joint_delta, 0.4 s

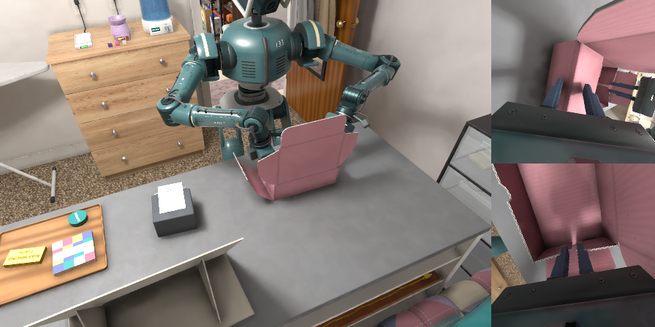R joints 80 31 -77 87 87 -91 -40, 508 -108 74, -1 16 -99, 100 8 0, 17. L joints 68 56 -73 116 77 -49 70, 484 115 84, 39 -58 -71, 6 -76 65, 39. Torso joints 358. Base. Camera 1260 -352 805, -73 17 -66, 25 97 -3

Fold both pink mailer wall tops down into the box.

R492497494492497505494502 L539431458548286343655492 T499 B500500500
